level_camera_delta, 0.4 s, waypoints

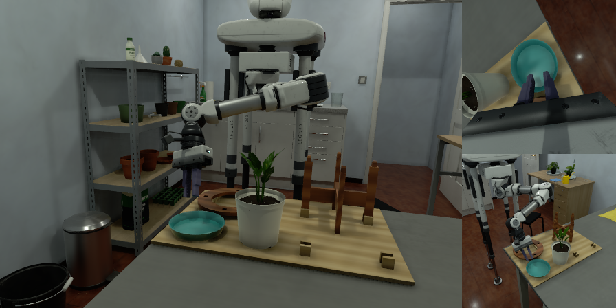R -101 295 836, 2 87 -49, -82 30 49, 19. Camera 390, 0 22 98, 100 -2 0

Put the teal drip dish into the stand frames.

R450522501500502499500
